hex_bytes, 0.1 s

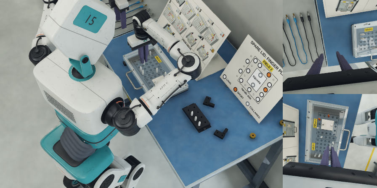R -38 1291 1110, 0 100 1, -88 0 -47, 8. L -151 1274 1347, 0 100 0, 46 0 -89, 56. Base. Camera 1402, -3 82 58, 100 4 0

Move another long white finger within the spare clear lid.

87C7E9875800800800FFF80080080080080080090F800800800
